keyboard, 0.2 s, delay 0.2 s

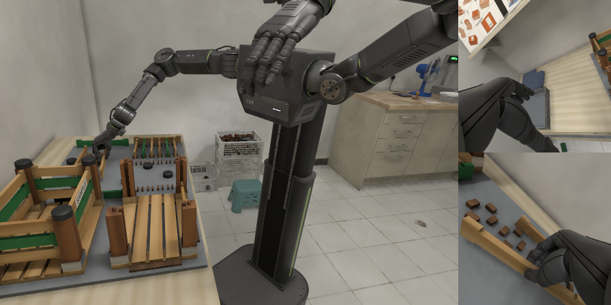R -480 504 964, 0 100 1, -97 0 -24, 5, tips 12 31 105, 20 47 106, 6 49 105, -9 34 53, -18 33 49. L 65 70 399, 0 100 0, 72 0 69, 81, tips 13 10 103, 18 -89 104, 3 -90 105, -11 -90 102, -24 -88 86. Base. Camera 570, 3 42 91, 100 -7 0

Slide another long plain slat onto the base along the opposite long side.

R> d16 r36 s27 q5 x5 ring 0 0 -1 little 0 0 -2
